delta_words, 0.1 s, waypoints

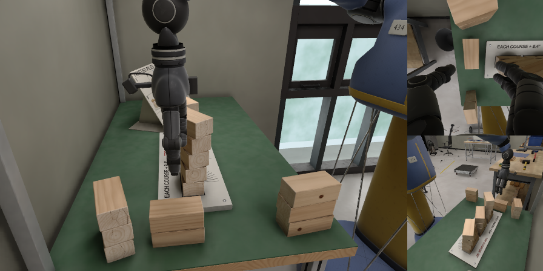R -60 259 472, 1 100 1, -7 -1 100, 86, tips 0 -55 177, 15 53 178, -15 54 178. Base. Camera 486, 0 43 90, 100 0 0

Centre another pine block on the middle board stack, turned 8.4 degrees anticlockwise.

R down 60 near 10 ccw 4 open 1t500500500i500501500m500501500 B500501500
